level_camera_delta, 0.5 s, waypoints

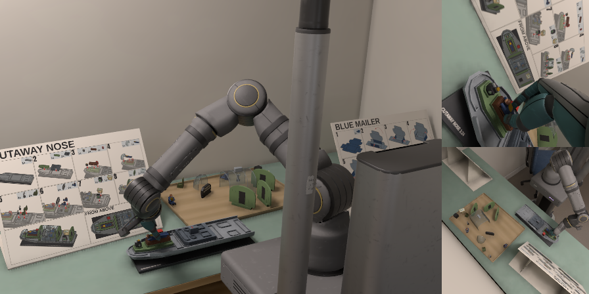R -154 641 1089, 36 91 20, -45 -2 89, 3, tips 12 29 104, 13 52 105, 6 37 56. Base. Camera 710, 1 34 94, 100 -2 0

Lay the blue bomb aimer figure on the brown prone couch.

R500503501500500500504t500496500i500503500m500500500 B500500500
